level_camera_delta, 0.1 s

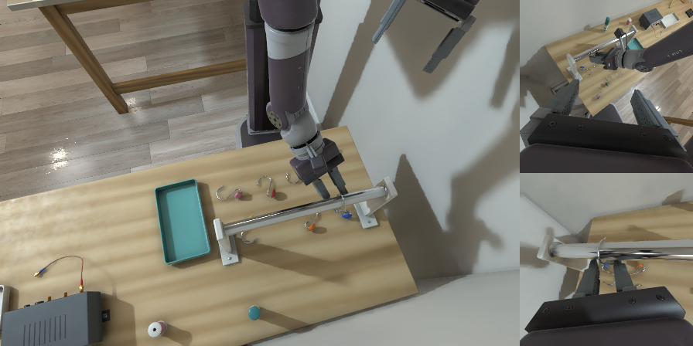R 173 610 206, 52 64 -56, -83 23 -51, 28. L 255 378 393, -42 74 -52, -85 -14 50, 94. Camera 1557, 1 92 39, 100 -1 0

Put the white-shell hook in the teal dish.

R499500501500500500472 L500500500500500500500
